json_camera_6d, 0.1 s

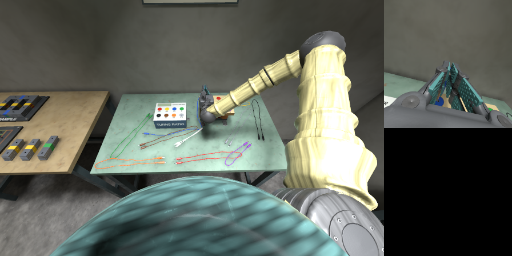R 82 -246 905, -2 -78 63, 100 -1 2, 5. Base. Head -16 53. Camera 808, 0 -60 -80
{"arm": {"position": [0.082, -0.246, 0.905], "rotation": [0.004, -0.626, -0.780, 1.000, -0.014, 0.016], "gripper": 0.005}, "base": [0.000, 0.000, 0.000], "head": [-0.279, 0.924]}

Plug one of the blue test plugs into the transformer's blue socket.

{"arm": {"position": [0.082, -0.242, 0.911], "rotation": [0.003, -0.627, -0.779, 1.000, -0.016, 0.016], "gripper": 0.000}, "base": [0.000, 0.000, 0.000], "head": [-0.278, 0.924]}
